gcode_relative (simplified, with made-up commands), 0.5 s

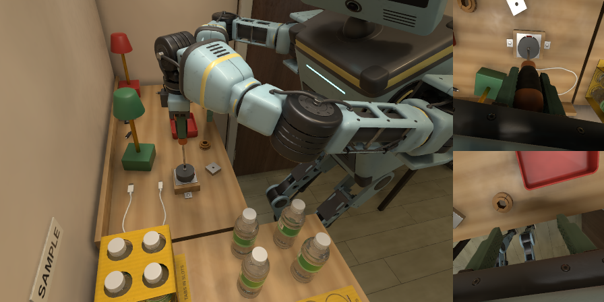R 419 -241 121, 0 0 -100, -11 -99 0, 78. L 553 -33 219, -1 0 -100, 26 97 -1, 29. Base. Camera 651 497 631, -30 -68 -67, -94 34 7

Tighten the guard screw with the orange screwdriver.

T2 G91 G1 X0.6 Y-0.8 Z1.7 A0.3 B0.2 C61.0 S0.0
